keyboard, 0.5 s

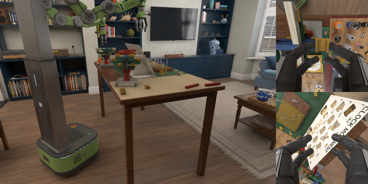R 31 -42 1524, 0 100 0, -53 0 -85, 43, tips 18 -30 147, 18 29 147, -18 29 147, -18 -29 147. L -391 89 1945, 0 100 -1, -31 1 95, 26, tips 18 21 147, 18 -21 147, -18 -14 145, -18 14 145. Base. Camera 1158, 0 33 94, 100 1 0

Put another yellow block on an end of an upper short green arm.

R> x1 L> a2 f1 w8 x15 thumb 0 -1 0 index 0 1 0
